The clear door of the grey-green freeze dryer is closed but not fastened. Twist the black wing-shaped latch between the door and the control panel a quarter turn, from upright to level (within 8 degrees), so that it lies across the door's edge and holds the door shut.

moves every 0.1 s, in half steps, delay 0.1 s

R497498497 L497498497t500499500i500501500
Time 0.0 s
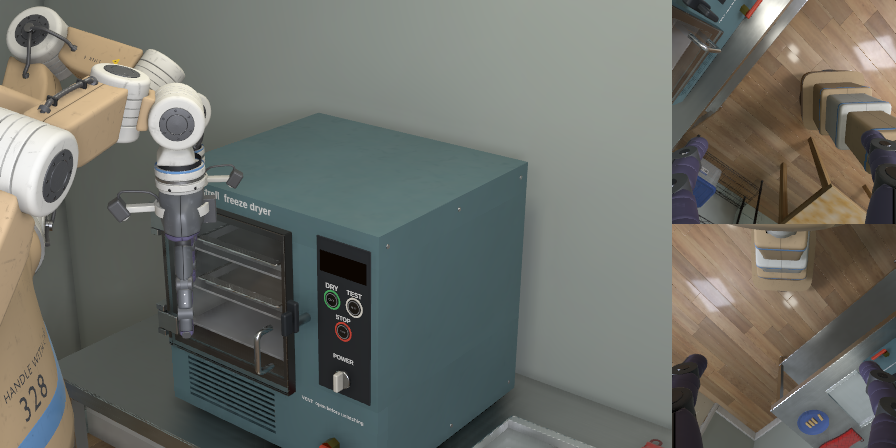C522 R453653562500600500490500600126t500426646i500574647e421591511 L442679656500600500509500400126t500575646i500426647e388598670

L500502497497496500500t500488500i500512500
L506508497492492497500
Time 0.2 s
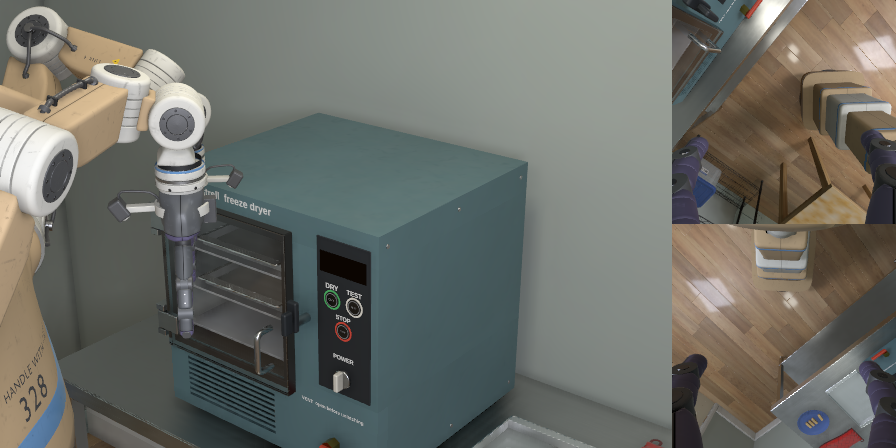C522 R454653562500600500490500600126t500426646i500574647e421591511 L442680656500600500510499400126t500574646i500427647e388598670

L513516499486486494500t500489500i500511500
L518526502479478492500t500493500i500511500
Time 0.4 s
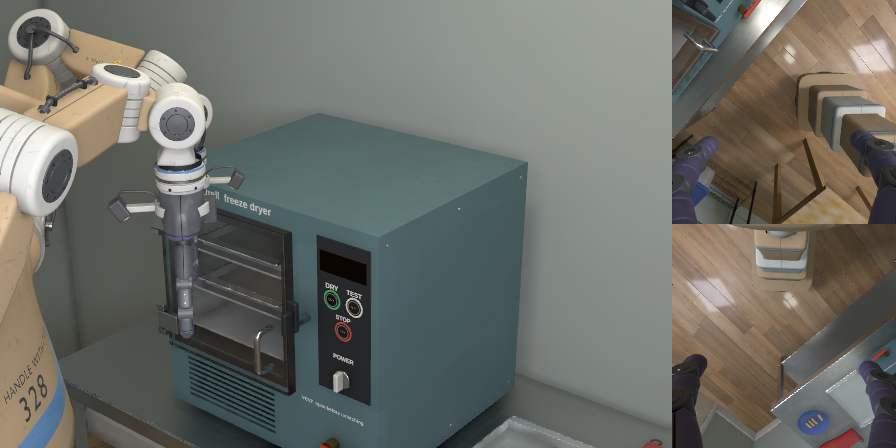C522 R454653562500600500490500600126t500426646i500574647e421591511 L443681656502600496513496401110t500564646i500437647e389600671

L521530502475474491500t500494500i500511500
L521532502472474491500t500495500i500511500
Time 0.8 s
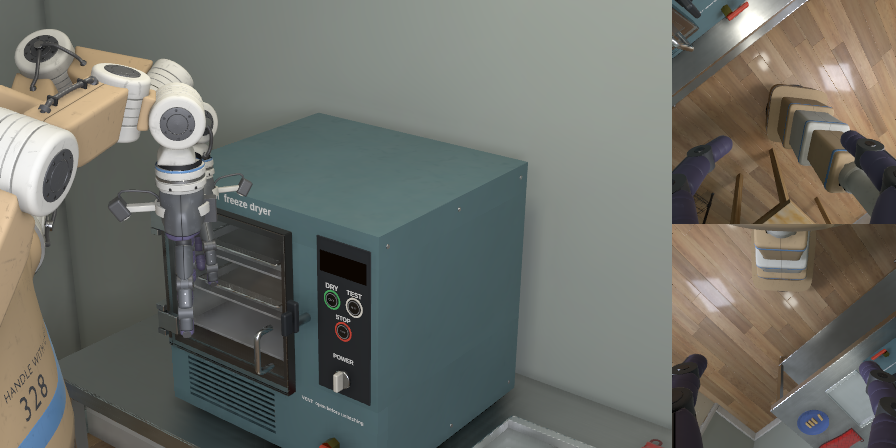C522 R454653563500600500490500600126t500426646i500574647e421591511 L448688657509597478530477407091t500556646i500449647e387610680

L521532502472472488500t500493500i500511500
L518530502472472488500t500492500i500511500
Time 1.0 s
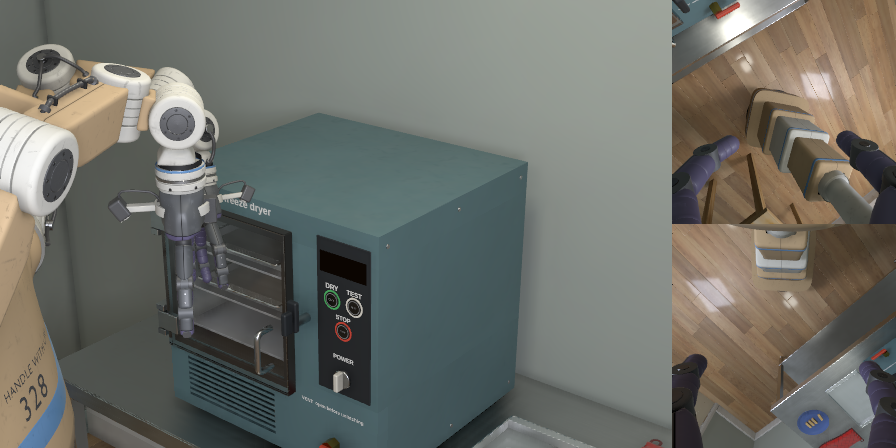C522 R454653562500600500490500600126t500426646i500574647e421591511 L451691657515594469538466414081t500552646i500455647e386617684

L518530502473474489500t500492500i500512500
L517530503473474489500t500492500i500511500
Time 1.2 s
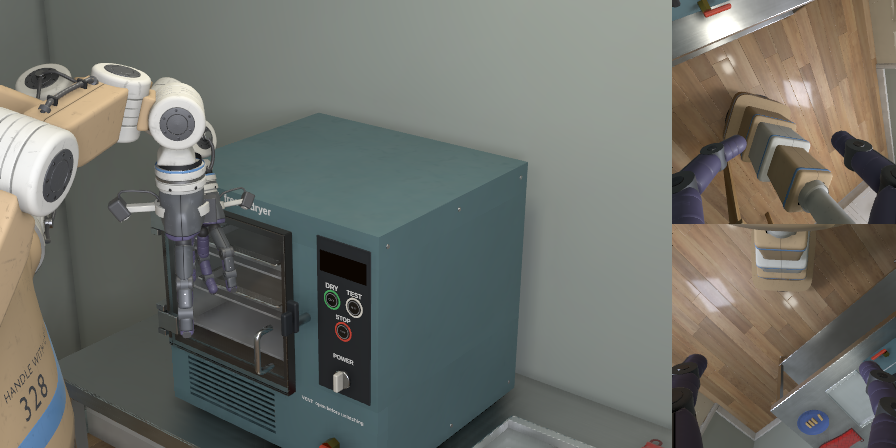C522 R454653562500600500490500600126t500426646i500574647e421591511 L454695657522590462544456422070t500548646i500461647e383625688

L517528503473474489500t500492500i500505500e475590521
L516524499478478491500t500492500i500504500e474544508
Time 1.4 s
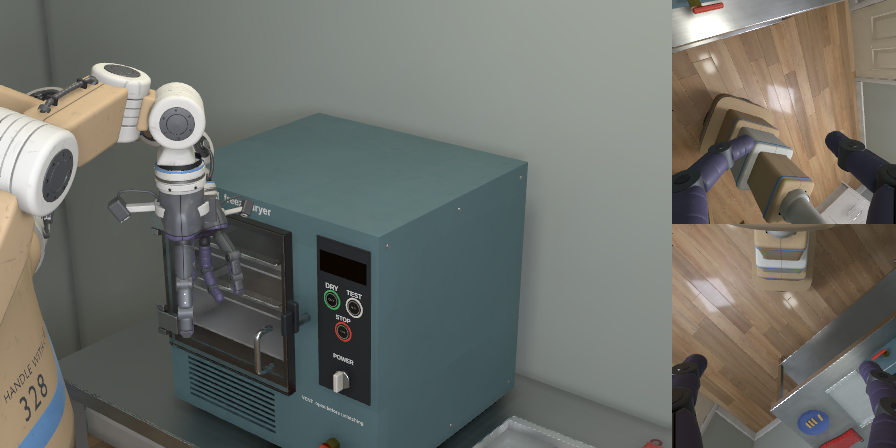C522 R454653562500600500490500600126t500426646i500574647e421591511 L456698658529585456549447431059t500543646i500468647e380635692

L513522499480480491500t500489500e472494496
L510524499478478491500t500494499i500513497
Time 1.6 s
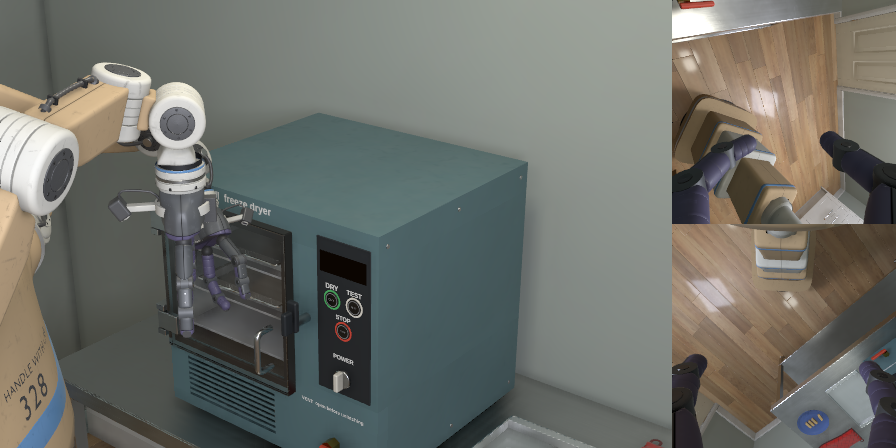C522 R454653563500600500490500600126t500426646i500574647e421591511 L458701658535580451552440439053t500538646i500469647e378641693

L510524502473474489500i500501500
L510524505472472488500t500498500i500499500
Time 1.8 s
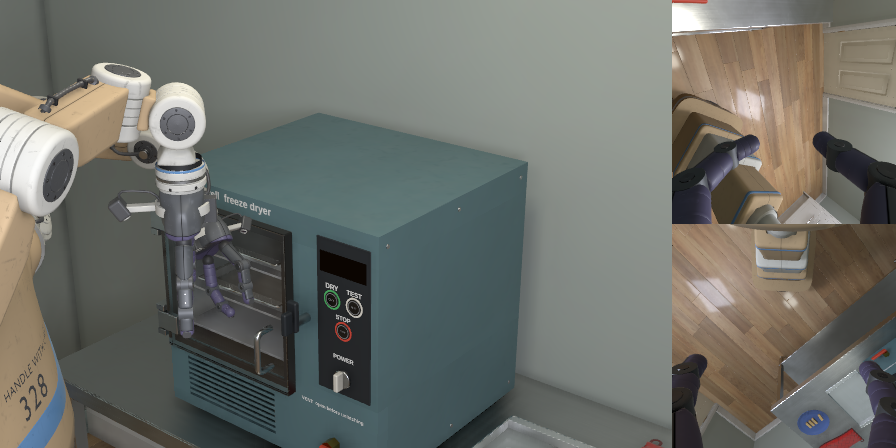C522 R454653562500600500491500600126t500426646i500574647e421591511 L460704658544573447555432452041t500533646i500475646e373639692

L511526506472472488500t500498500
L510526505472472488500
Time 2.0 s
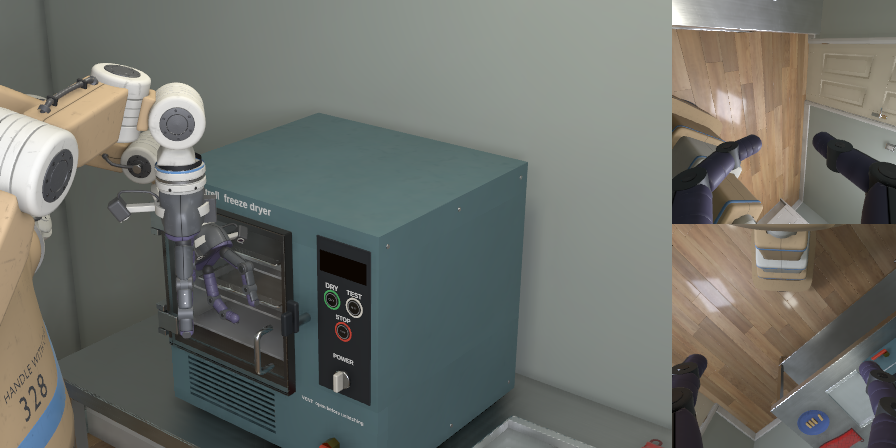C522 R454653562500600500490500600126t500426646i500574647e421591511 L461706659550567445556427462044t500532646i500472647e372638691

L510526505474472486500
R497498494 L508522503474470486500
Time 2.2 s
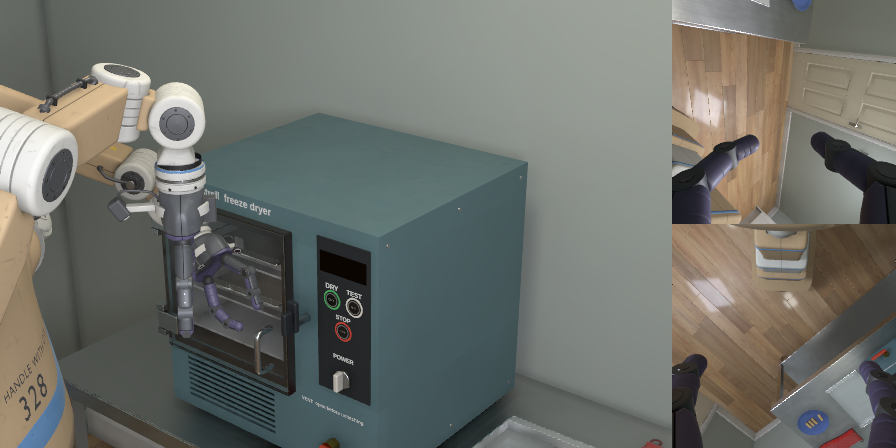C522 R453653563500600500490500600126t500426646i500574647e421591511 L463709659558559444556421475044t500531646i500471647e371639691

L507522502474472486500
L506520503474472486500
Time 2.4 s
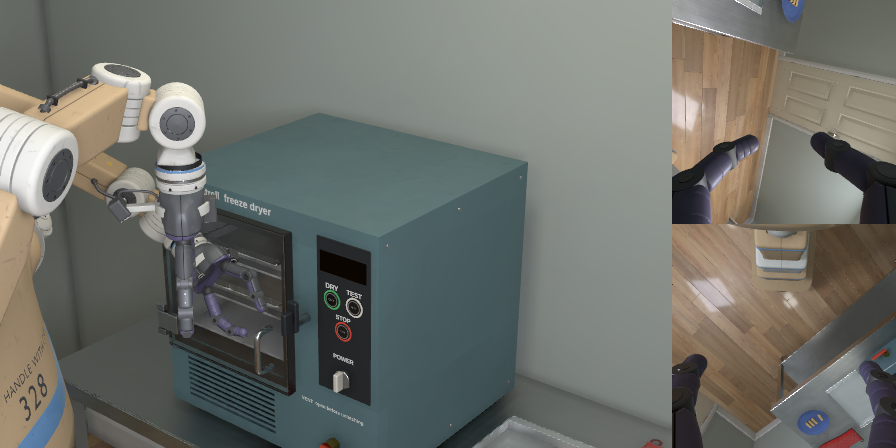C522 R454653562500600500490500600126t500426646i500574647e421591511 L464711660566551445555417488044t500531646i500471647e370641692

L506520503474472486500
L506518503474470486500
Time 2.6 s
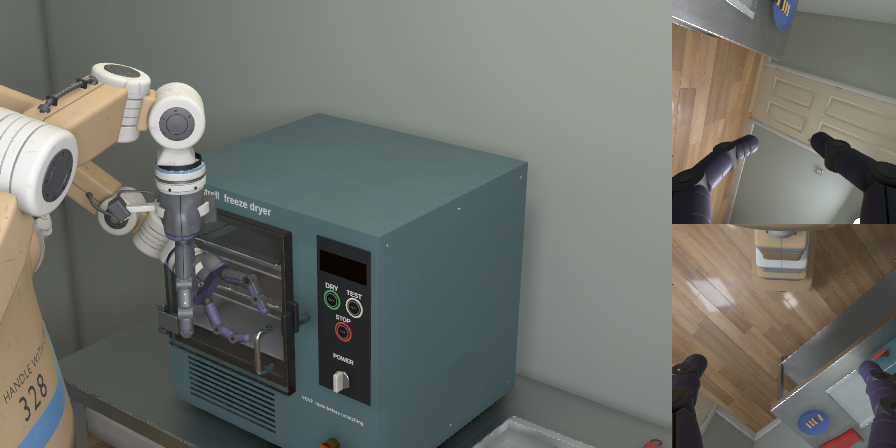C522 R454653562500600500490500600126t500426646i500574647e421591511 L465713661573543447551414501044t500531646i500471647e370643692

L504518502474470486500
L503516503474470486500
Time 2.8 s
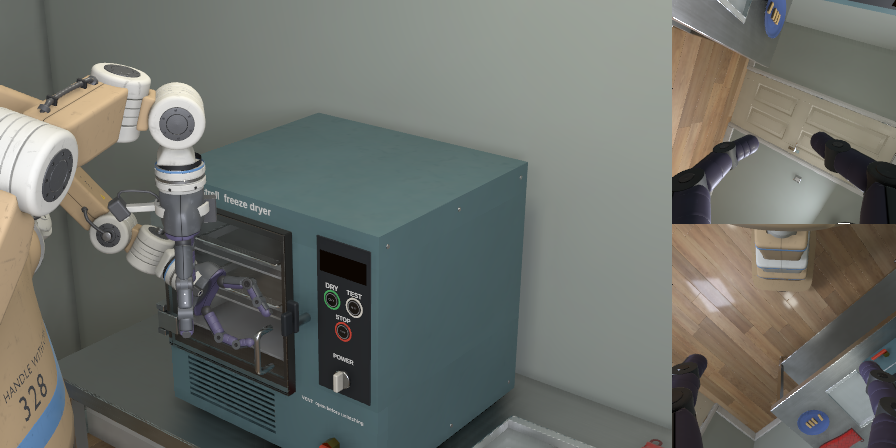C522 R454653562500600500490500600126t500426646i500574647e421591511 L466715661580535452547413515044t500531646i500471647e371646692

L501516504474470486500
L501514504474472486500
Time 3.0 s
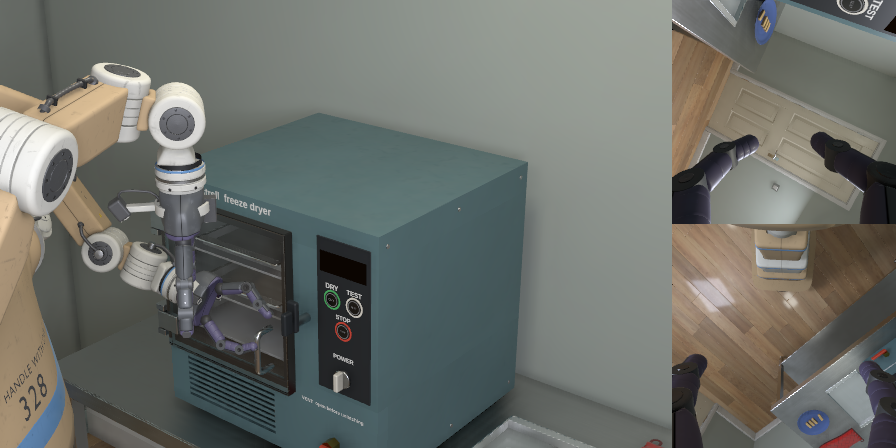C522 R454653562500600500490500600126t500426646i500574647e421591511 L467718662588525459539413531044t500531646i500471647e375652693

L500512503474470486500
L500512503474470486500
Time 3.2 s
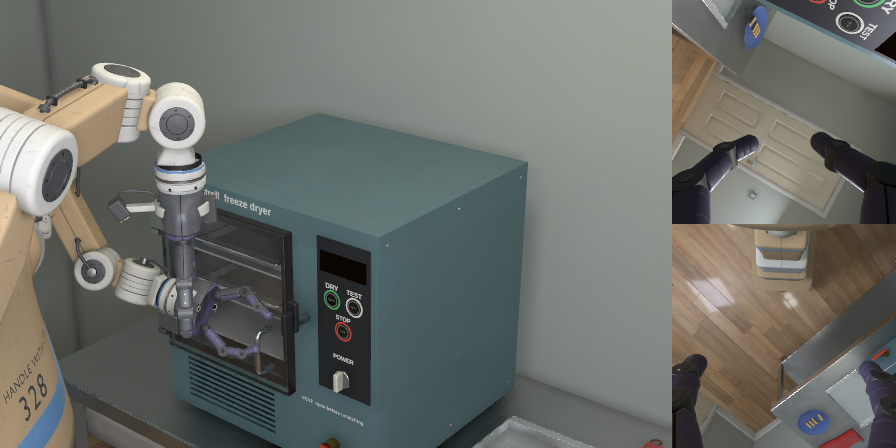C522 R454653562500600500490500600126t500426646i500574647e421591511 L467719663592517466532415543044t500531646i500471647e377658693

L498512504475470488500
L498512504475470488500
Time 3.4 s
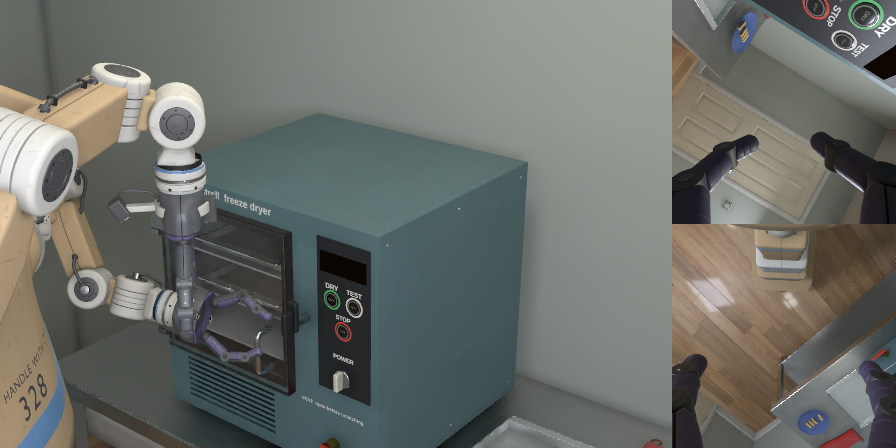C522 R454653562500600500490500600126t500426646i500574647e421591511 L467720664595512472526418551044t500531646i500470647e378661693

L498510504476470487500
L498510504475470485500
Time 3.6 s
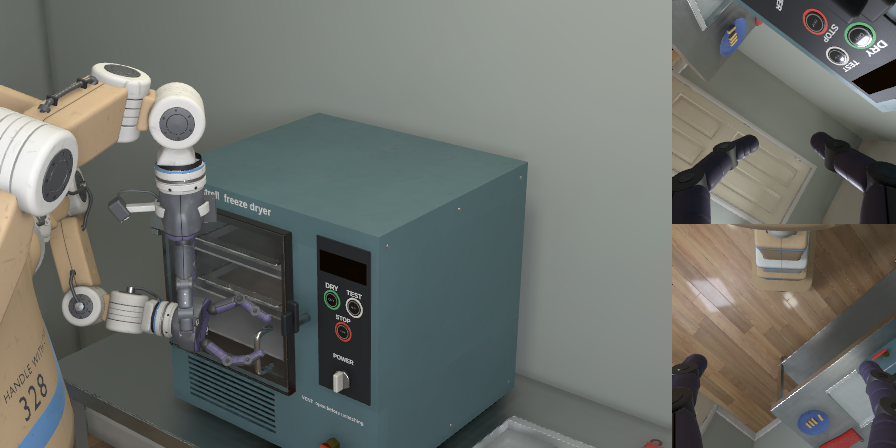C522 R454653562500600500490500600126t500426646i500574647e421591511 L467722665598507481517422560044t500531646i500470647e381667692

L498510504475470488500e506570478
L498508504475470488500e495568474
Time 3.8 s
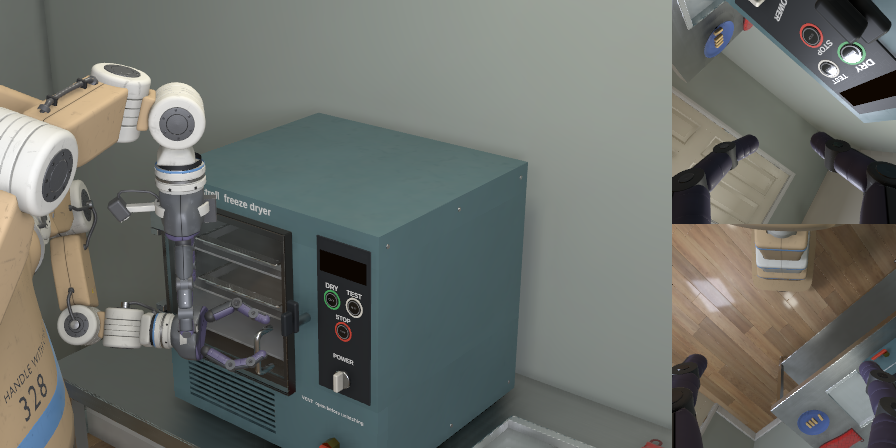C522 R454653562500600500490500600126t500426646i500574647e421591511 L467723666600500491506427568044t500531646i500470647e383674690

L497508503475468488500e484570468
L498508504475468488500e474568464
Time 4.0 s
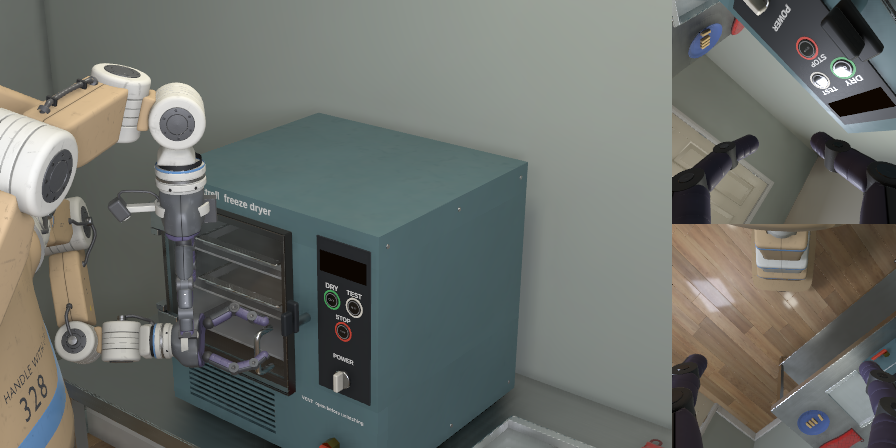C522 R454653562500600500490500600126t500426646i500574647e421591511 L467724667600496502496434575044t500531646i500470647e382681688

L497508506475470488500e470566460
L497508506475470488500e470564457
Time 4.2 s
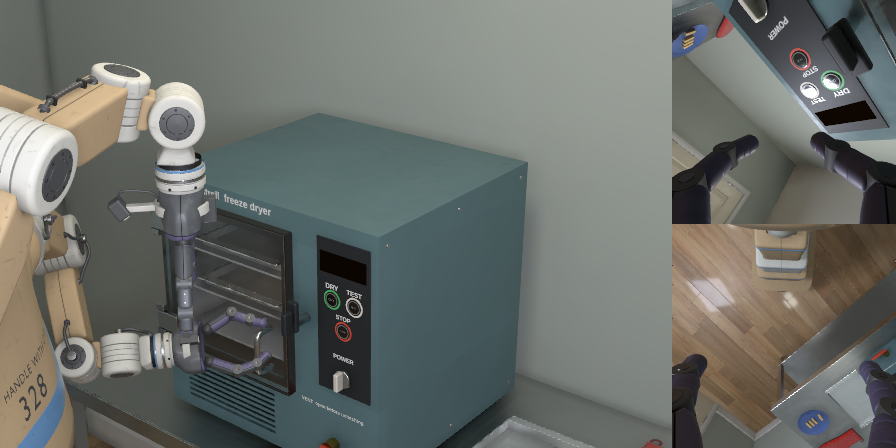C522 R454653562500600500490500600126t500426646i500574647e421591511 L467725668599493514485441580044t500531646i500470647e380688684

L497508506476470489500e475562453
L497508506476470489500e477560447
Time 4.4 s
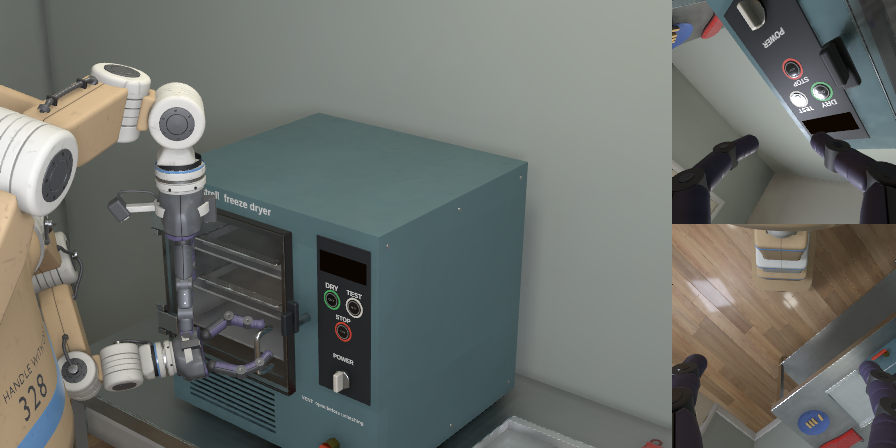C522 R453653562500600500490500600126t500426646i500574647e421591511 L467726669596491525474449582044t500531646i500470647e377694680

L497506506475470488500e482558443
L496506504473470489500e485556440
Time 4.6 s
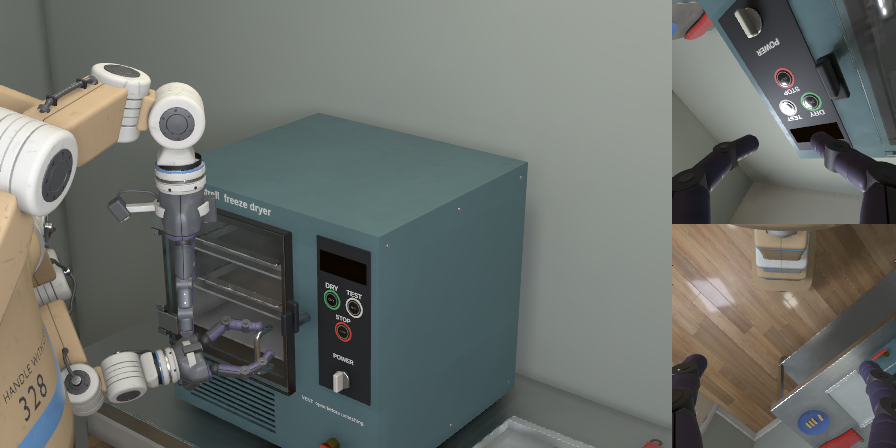C522 R453653562500600500490500600126t500426646i500574647e421591511 L467728671593490536463458583044t500531646i500470647e374700675

L496506504473470489500e488554437
L497506506473470489500e488552429
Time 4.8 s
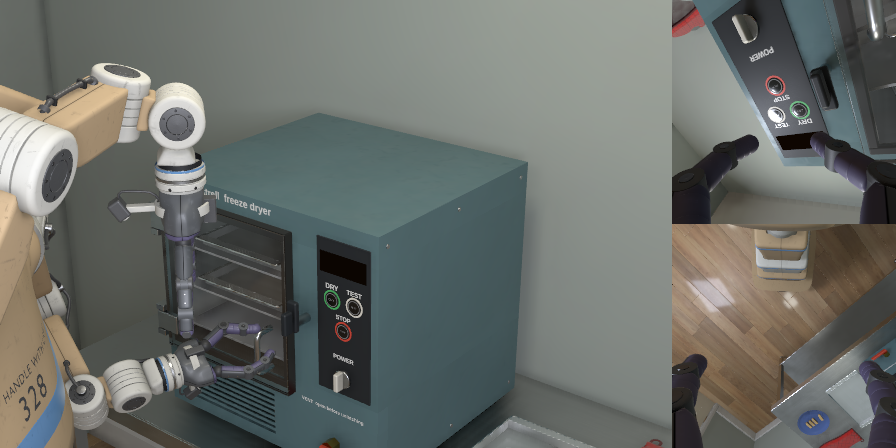C522 R454653562500600500490500600126t500426646i500574647e421591511 L467729672588490546453467582044t500531646i500470647e372706669

L498506507475470488500e491550423
L498506507476470489500e497544421
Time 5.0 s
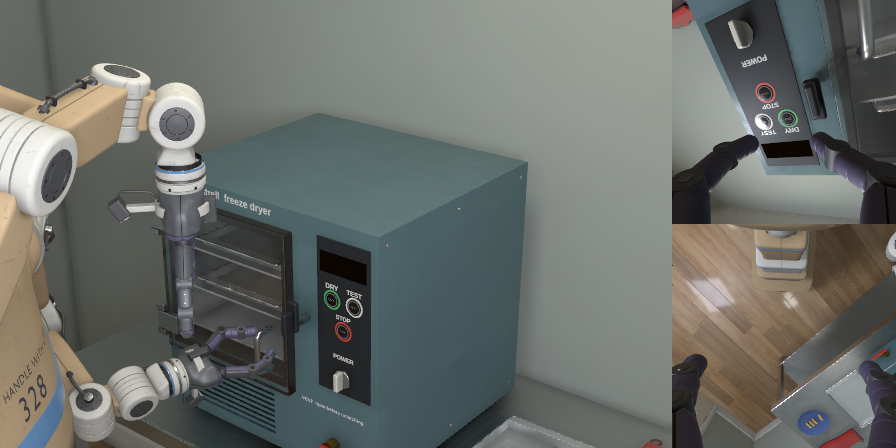C522 R454653562500600500490500600126t500426646i500574647e421591511 L466730673582492556444477579044t500531646i500470647e371712661

L496506507476470489500e502542418
L496504504478474491500e505532424
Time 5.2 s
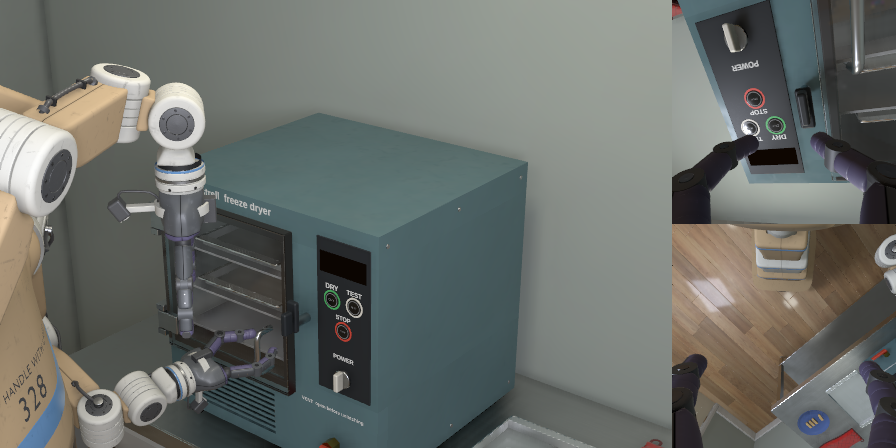C522 R453653562500600500490500600126t500426646i500574647e421591511 L466731674575494565434486574044t500531646i500470647e370716653

L496502504480478491500e508524435
L497500503486484494500
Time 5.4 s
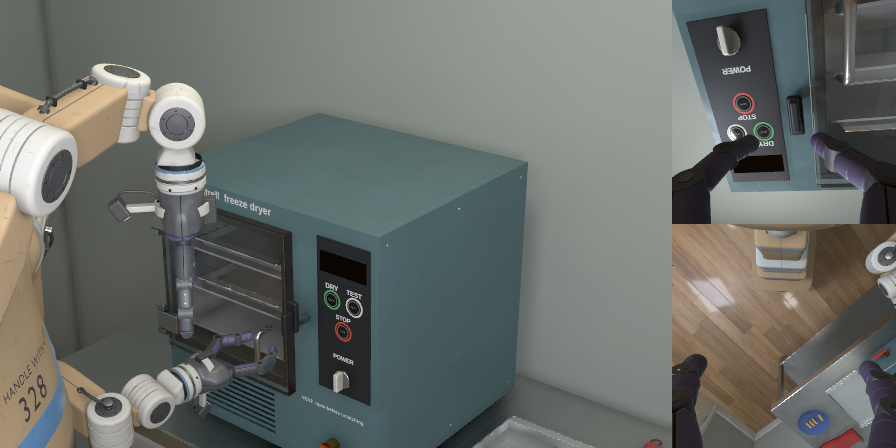C522 R454653562500600500490500600126t500426646i500574647e421591512 L466732675569497572428494569044t500531646i500470647e371720645

L499500501490488495500e508512468
hold
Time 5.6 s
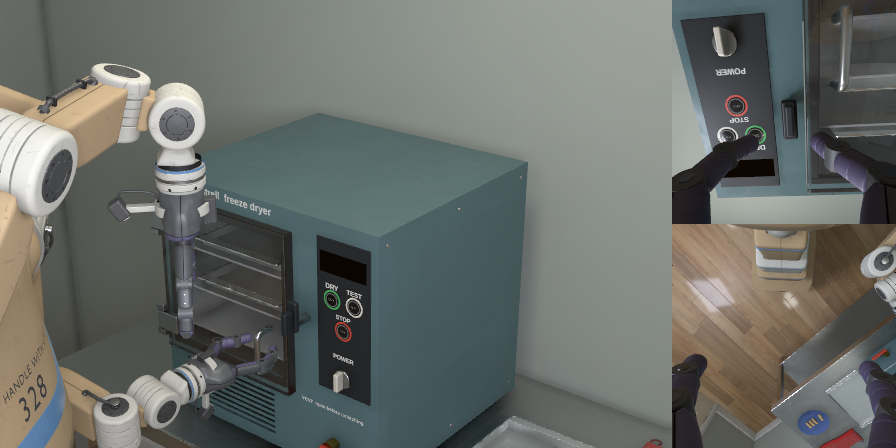C522 R454653562500600500491500600126t500426646i500574647e421591512 L466732676565499576424498565044t500531646i500470647e372722640

hold
L497496497
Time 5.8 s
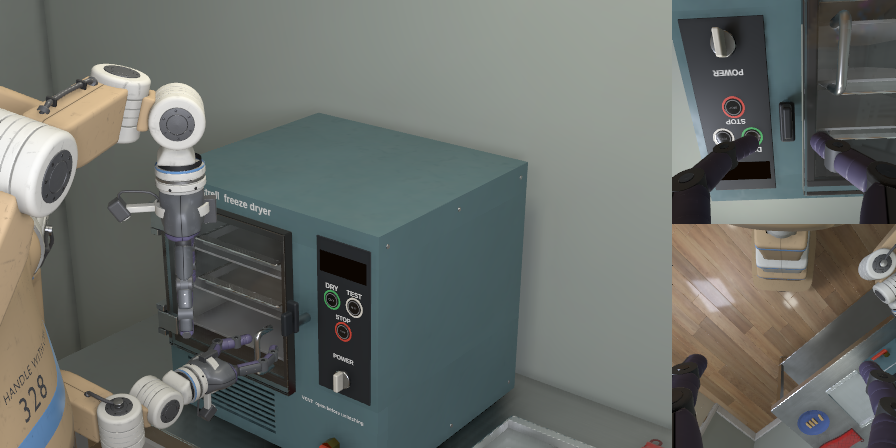C522 R454653562500600500490500600126t500426646i500574647e421591512 L466732676564500577423500564044t500531646i500470647e372723638

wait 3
L497494497
L497492497
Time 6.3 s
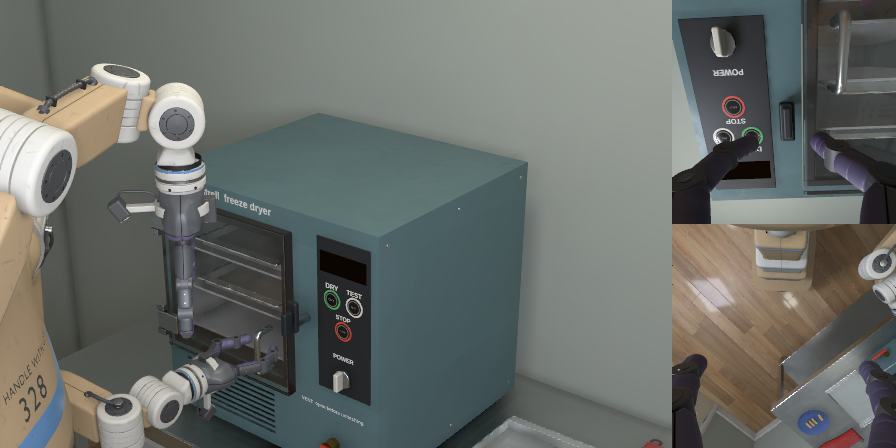C522 R454653562500600500490500600126t500426646i500574647e421591512 L465732676564500577423500564044t500531646i500470647e372722638

hold
L497496497
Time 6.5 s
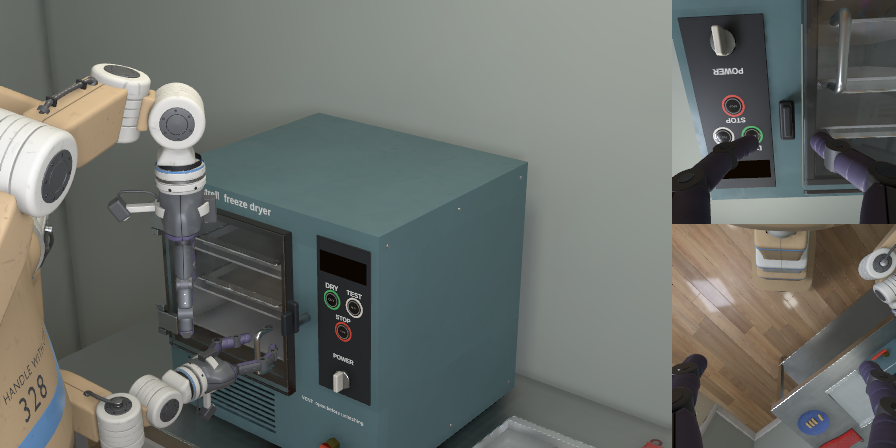C522 R454653562500600500490500600126t500426646i500574647e421591512 L465732676564500577423500564044t500531646i500470647e372722638

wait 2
L507496510t500495500i500505500e502500496
L515498524e506502495
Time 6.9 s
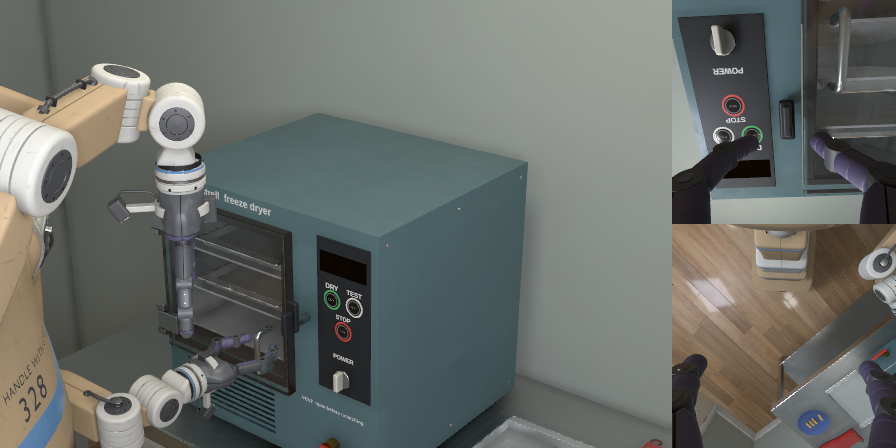C522 R453653562500600500490500600126t500426646i500574647e421591512 L465732676564500577423500564044t500531646i500470647e372722638

L523500533i500505500e513500505
L527500538t500495500i500505500
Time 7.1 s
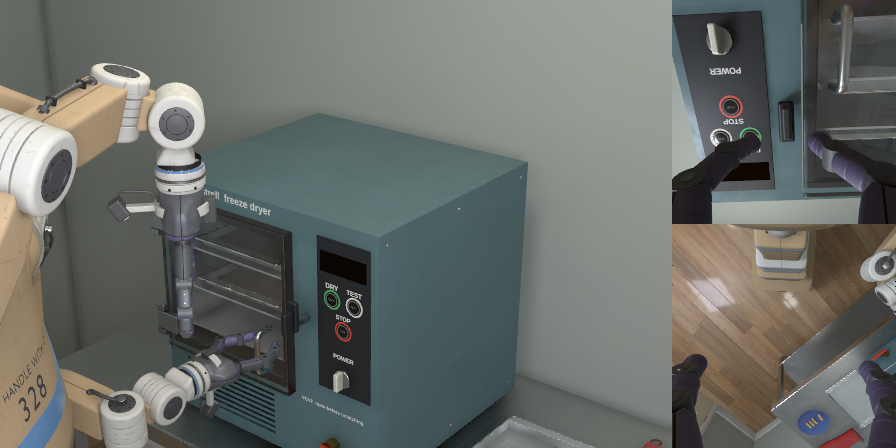C522 R453653562500600500490500600126t500426646i500574647e421591512 L467732678564500577423500564038t500528646i500473647e372723637

L529498539t500495500i500505500
L524498535i500505500
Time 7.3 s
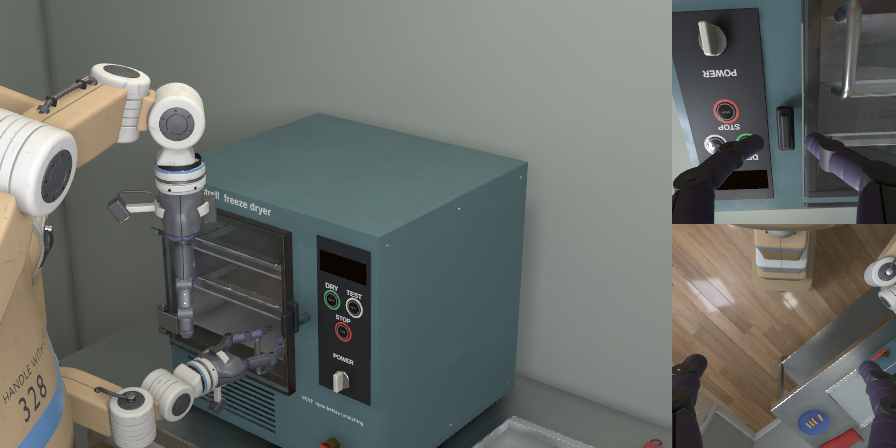C522 R453653562500600500490500600126t500426646i500574647e421591512 L470732682564499577423500564033t500526646i500476647e374722638

L520496527t500495500i500505500
L515496519t500496500i500505500
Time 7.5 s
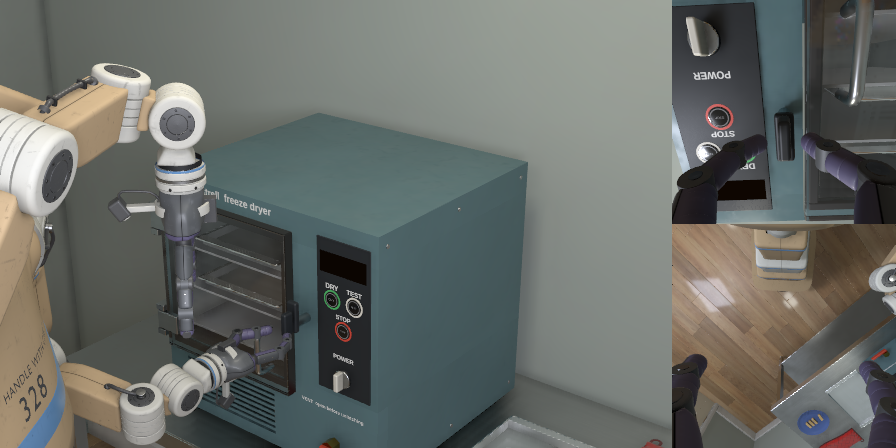C522 R454653562500600500490500600126t500426646i500574647e421591511 L474732687564499577423500564026t500522646i500479647e378722641

L508496512t500496500i500505500
L505496506t500496500i500505500
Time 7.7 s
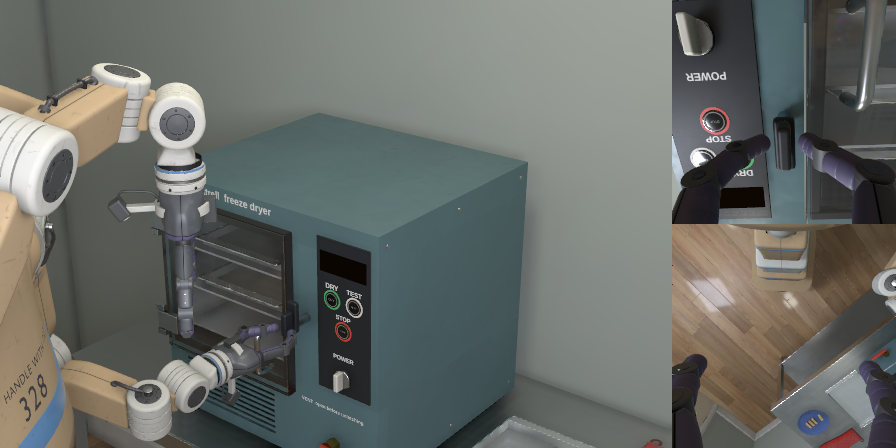C522 R454653562500600500490500600126t500426646i500574647e421591511 L475732689564499577423500564022t500519646i500481647e378722641

L501496501t500496500i500505500
Lt500496500i500505500
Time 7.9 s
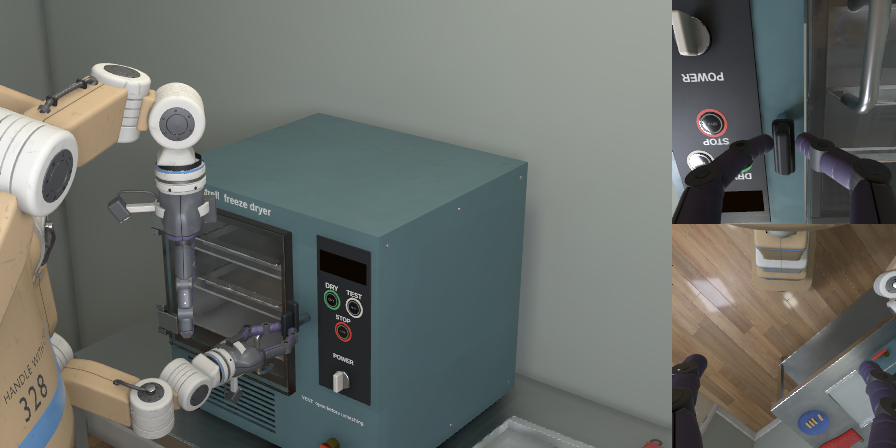C522 R453653562500600500490500600126t500426646i500574647e421591511 L476733690564500577423500564017t500517646i500484647e379722642

Lt500495500i500505500
Lt500495500i500501500
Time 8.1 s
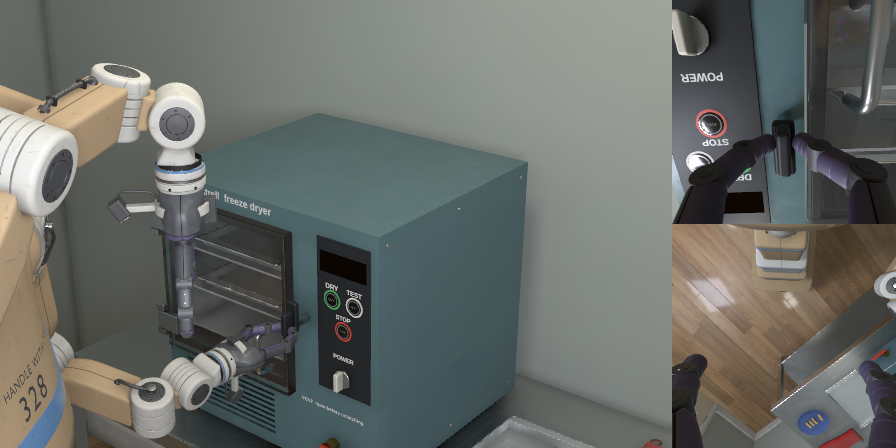C522 R454653562500600500490500600126t500426646i500574647e421591511 L476732690564500577423500564012t500515646i500486647e379722642

Lt500498500
Lt500489495i500519491
